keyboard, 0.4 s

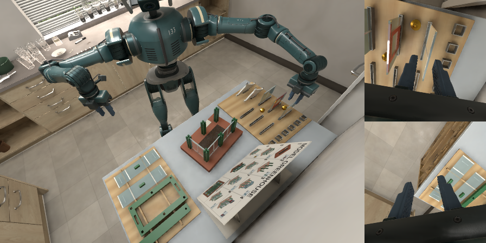R -417 548 471, 1 100 0, 100 -1 -9, 40. L 480 699 583, 0 100 0, 57 0 -82, 26. Base. Camera 1641, -11 81 58, 99 13 0

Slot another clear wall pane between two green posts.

L> f37
